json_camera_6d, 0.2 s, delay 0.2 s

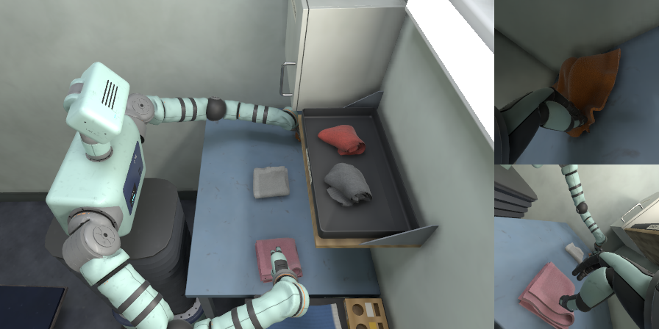R 84 300 975, 1 41 91, -5 -91 41, 40, tips 13 13 104, 18 65 105, 3 66 105. L 241 -119 1457, 3 62 78, -69 58 -43, 0, tips 12 -40 103, 18 -38 104, 6 -40 105. Base. Camera 1072, -2 -63 -77
{"right": {"position": [0.084, 0.300, 0.975], "rotation": [-0.999, 0.046, -0.009, -0.045, -0.913, 0.405], "gripper": 0.040, "thumb": [0.013, 0.013, 0.104], "index": [0.018, 0.065, 0.105], "middle": [0.003, 0.066, 0.105]}, "left": {"position": [0.241, -0.119, 1.457], "rotation": [0.726, 0.524, -0.446, -0.687, 0.584, -0.433], "gripper": 0.000, "thumb": [0.012, -0.040, 0.103], "index": [0.018, -0.038, 0.104], "middle": [0.006, -0.040, 0.105]}, "base": [0.000, 0.000, 0.000]}

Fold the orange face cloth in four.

{"right": {"position": [0.084, 0.300, 0.975], "rotation": [-0.999, 0.046, -0.009, -0.045, -0.913, 0.406], "gripper": 0.040, "thumb": [0.013, 0.013, 0.104], "index": [0.018, 0.066, 0.105], "middle": [0.003, 0.066, 0.105]}, "left": {"position": [0.240, -0.123, 1.453], "rotation": [0.726, 0.525, -0.445, -0.687, 0.590, -0.424], "gripper": 0.000, "thumb": [0.016, -0.063, 0.091], "index": [0.015, -0.022, 0.095], "middle": [0.004, -0.032, 0.100]}, "base": [0.000, 0.000, 0.000]}
